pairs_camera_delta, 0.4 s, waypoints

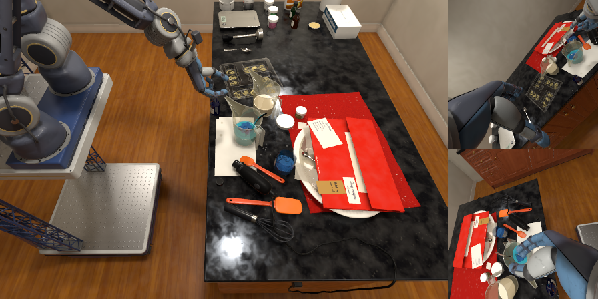R -2 -186 711, 89 6 45, -19 95 25, 21, tips 13 22 104, 20 56 105, 6 56 105, -8 34 55. L -171 -504 780, 0 55 84, -100 0 0, 81, tips 13 10 103, 18 -89 104, 3 -89 105, -11 -90 102. Camera 760, 0 -55 -84

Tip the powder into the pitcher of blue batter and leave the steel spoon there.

done
